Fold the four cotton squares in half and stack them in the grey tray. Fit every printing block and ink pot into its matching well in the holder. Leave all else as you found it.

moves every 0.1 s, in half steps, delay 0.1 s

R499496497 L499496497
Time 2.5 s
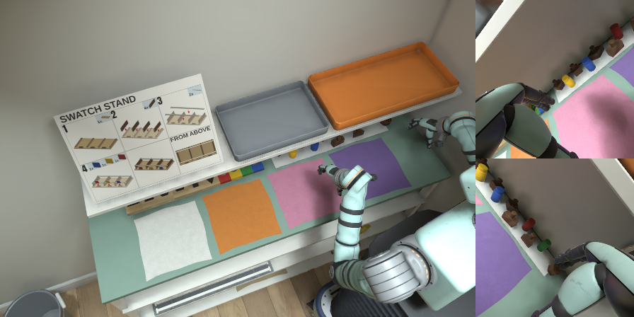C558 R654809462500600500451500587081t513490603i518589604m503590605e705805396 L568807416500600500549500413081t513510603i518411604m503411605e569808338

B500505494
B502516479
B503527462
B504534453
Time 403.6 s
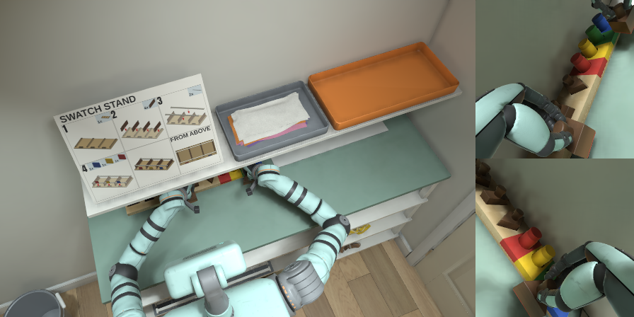C558 R493840442494599511448487585012t513527605i518552605m503551606e570822380 L437840424502599513485513402011t514474604i519450605m503451605e392827343

B500554500
B500549500
B500544500
B500538500
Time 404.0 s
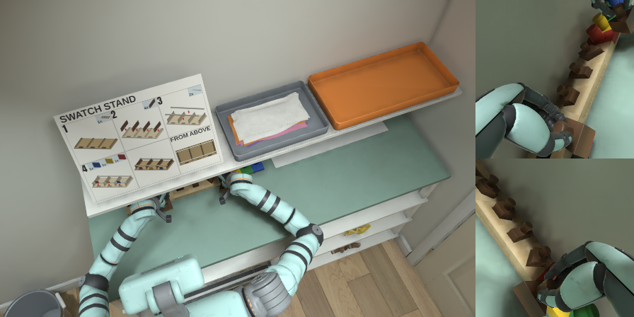C558 R470840434494599511448487585012t513527605i518552605m503551606e547822372 L415840416502599513485513402011t514474604i519450605m503451605e369827335

B500531500
B500524499
B500518499
B500511500
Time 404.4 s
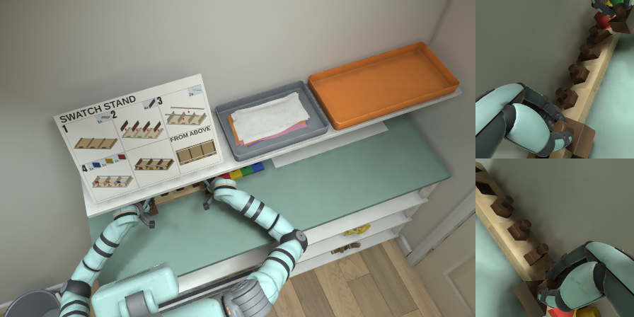C558 R458840430494599511448487585012t513527605i518552605m503551606e534822367 L403840412502599513485513402011t514474604i519450605m503451605e356827330

hold
hold
hold
L500496506
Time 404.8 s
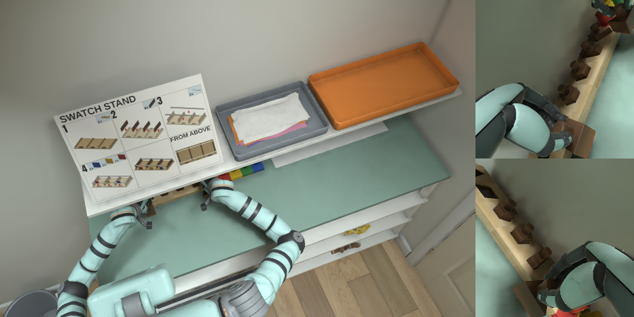C558 R457840429493599511448487585012t513527605i518552605m503551606e531822366 L402840411502599513485513402011t514474604i519450605m503451605e353827329

L494496515500502500500
L491496529500504500500
L489496541497504501500
L490498543
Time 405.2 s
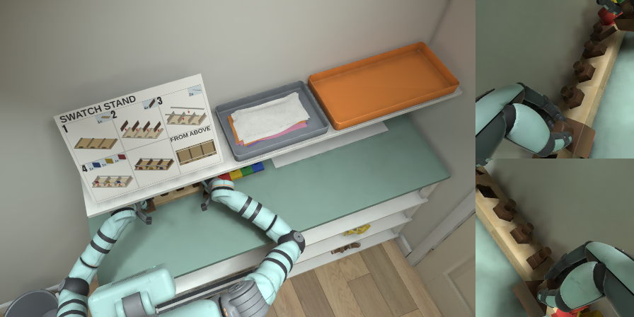C558 R457840429493599511448487585012t513527605i518552605m503551606e531822366 L400840417502599512483512402011t514474604i519450605m503451605e354825332

L489498541499502502500
L490500533
L490502526
L489502524
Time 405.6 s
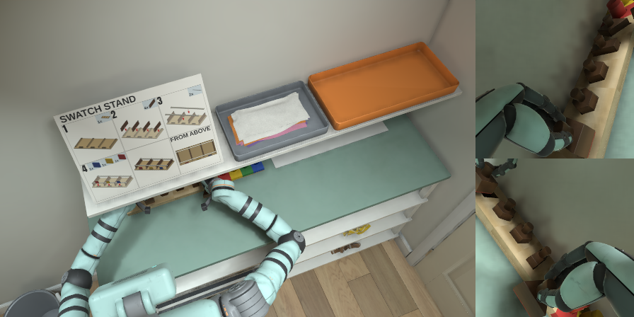C558 R457840429493599511448487585012t513527605i518552605m503551606e531822366 L399841426501599510481510402011t514474604i519450605m503451605e357819336

L490500522
L492500514
L495500507
hold
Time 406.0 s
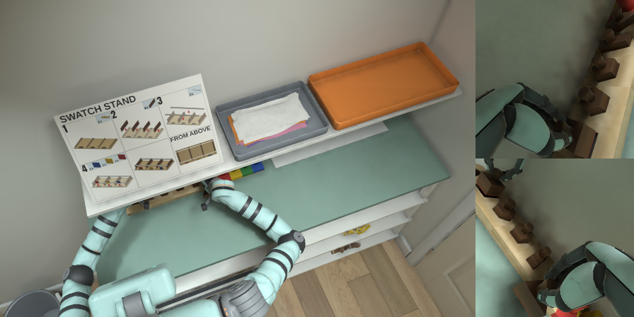C558 R457840429493599511448487585012t513527605i518552605m503551606e531822366 L397842430501599510482510402011t514474604i519450605m503451605e359817338

hold
L499496497
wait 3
L498496495502500501500
L498498495
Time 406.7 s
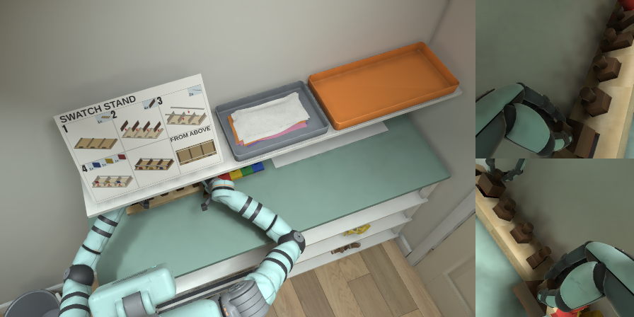C558 R457840429493599511448487585012t513527605i518552605m503551606e531822366 L397842431501599511482511402011t514474604i519450605m503451605e359817338

L498498495502500501500
L498500495503500503500
L496500494
L498502495
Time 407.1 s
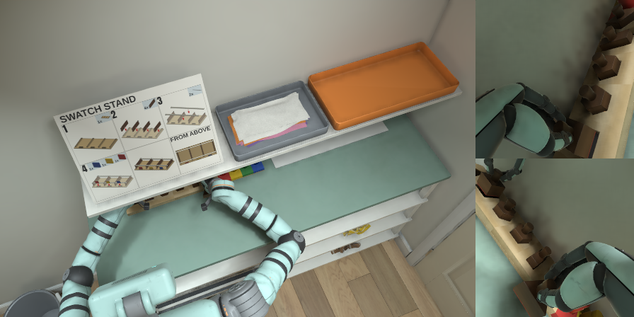C558 R457840429493599511448487585012t513527605i518552605m503551606e531822366 L396843430499599513481512403011t514474604i519450605m503451605e359818338

L499502497
L499502497
L499502497
hold
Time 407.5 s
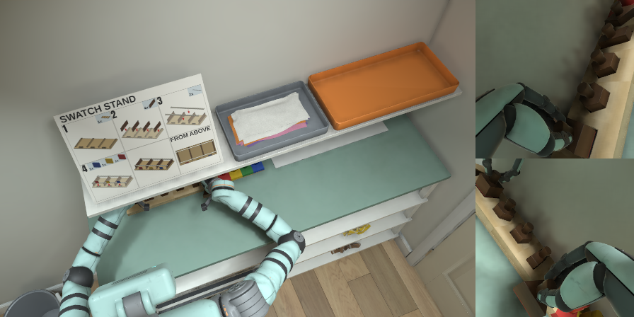C558 R457840429493599511448487585012t513527605i518552605m503551606e531822366 L396844430499599512481512403011t514474604i519450605m503451605e359818337

L499498497
L500498496
hold
L499496497
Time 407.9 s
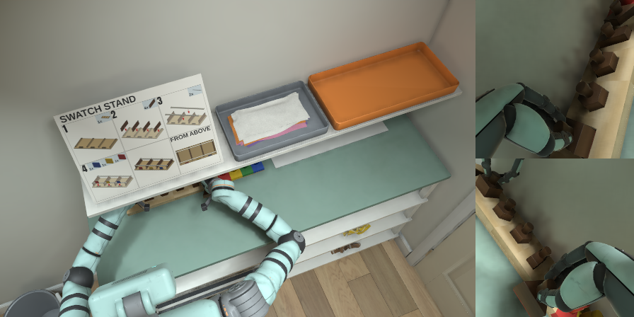C558 R457840429493599511448487585012t513527605i518552605m503551606e531822366 L396844430499599512481512403011t514474604i519450605m503451605e359818337

Lt500485495i498509497m501506497
hold
L499498497
hold
L500502496
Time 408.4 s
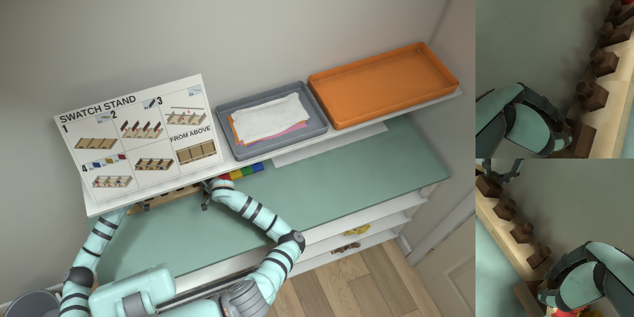C558 R457840429493599511448487585012t513527605i518552605m503551606e531822366 L396844430499599513481512403011t514474604i517450605m504451605e359818337

L499506497
L499504497
L499504497
hold
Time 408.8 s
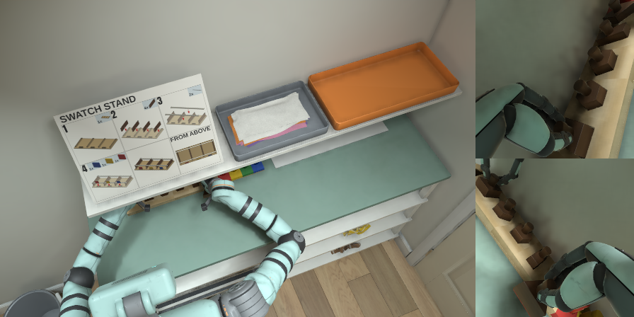C558 R457840429493599511448487585012t513527605i518552605m503551606e531822366 L396846430499599512481512403011t514474604i517449605m504451605e359819337

L500500496
hold
hold
Lt500488496i500507497m500504498
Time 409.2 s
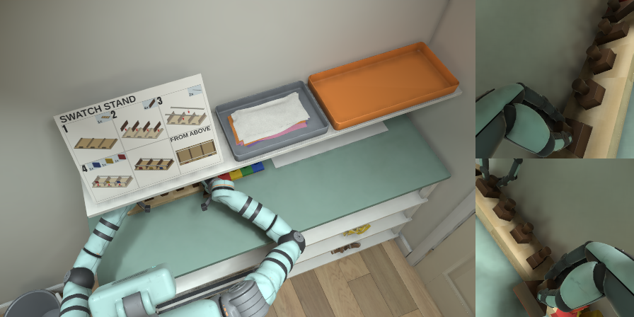C558 R457840429493599511448487585012t513527605i518552605m503551606e531822366 L396847430499599513481512403012t514474604i517449605m504450605e359819337

Lt500496499i500502499m500502499
Lt500501500i500499500m500499500
Lt500502500i500499500m500499500
Lt500502500i500498500m500498500
Lt500502500i500498500m500498500
Lt500506500i500494500m500493500
L499496497i500493500m500491500
Lt499504500i500495500m500493500
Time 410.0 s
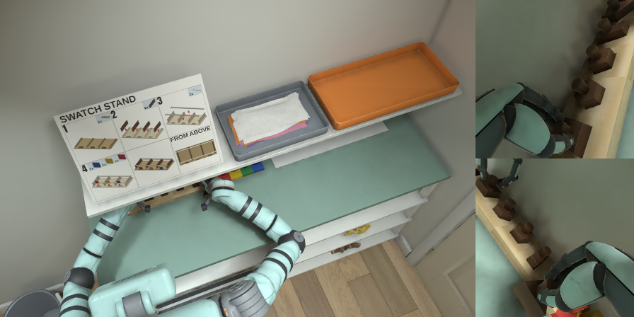C558 R457840429493599511448487585012t513527605i518552605m503551606e531822366 L396847430499599512481512403019t514478604i517445605m504446605e359819337

hold
hold
hold
L499492497
L499488497
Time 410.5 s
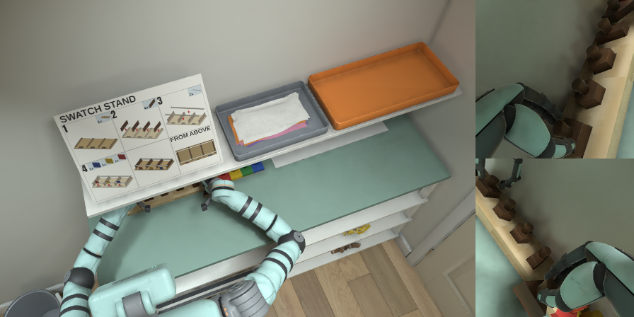C558 R457840429493599511448487585012t513527605i518552605m503551606e531822366 L396847430499599512481512403029t513482604i517440605m504440605e359819337

L499480497
R497496497 L498474495
R491496496496498499500 L495472485501498498500
R482496496494496498500 L493474474501496496500
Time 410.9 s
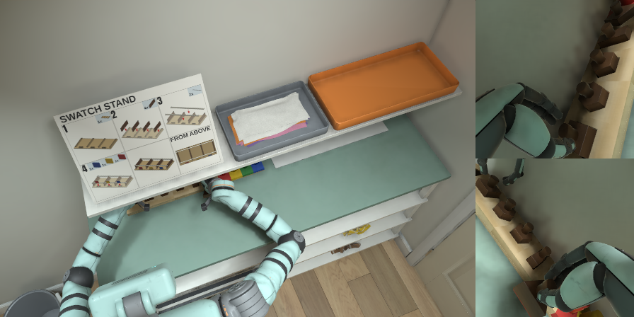C558 R457840429493599511448487585012t513527605i518552605m503551606e531822366 L396844430499599513481512402029t513482604i517440605m504440605e358818337

R471496491494496498500 L488480457501492496500
R462496488494496498500 L483482442501488496500
R453494484 L477484430503486497500
R445496481500498500500 L474488422503484499500
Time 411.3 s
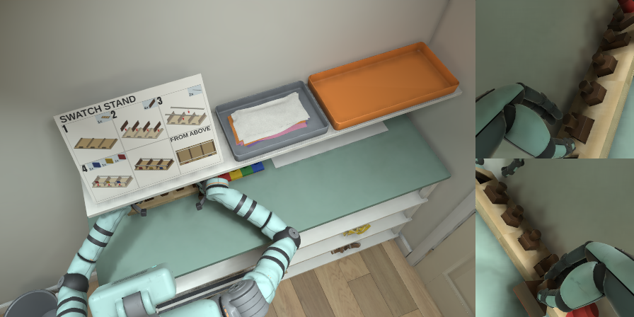C558 R451840428495600507446492584012t513527605i518552605m503551606e527821369 L394839421501599514488514402029t513482604i517440605m504440605e353822332

R444496479500498500500 L473490417500484500500
R444496479500496500500 L473490417500484500500
R442496478 L473492417502484501500
R442496478500498500500 L472492417502484501500e472522455
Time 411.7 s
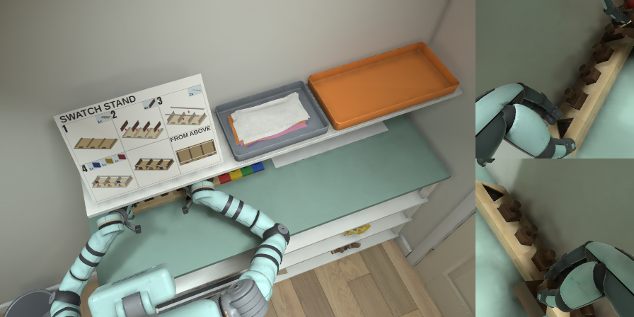C558 R439840424495600506444492582012t513527605i518552605m503551606e518822373 L388837404500599517500517401029t513482604i517440605m504440605e345830322

R436496478 L466492421500486500500
R427496477 L457494426500488500500
R422494475 L453494427500488500500
R420496474 L453494427499488502500
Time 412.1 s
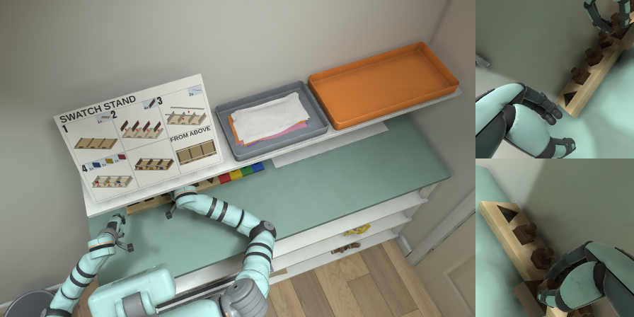C558 R424840420495600506443492582012t513527605i518552605m503551606e506823376 L380836387498598519510519402029t513482604i517440605m504440605e339835310

R421496477 L452496429499488502500
R421496477t500513495i499493497 L452496429502488501500
R424496476t500515495i499492497 L454496429502488501500
R425496478t500516494i499491497m501494498 L456496434499490502500
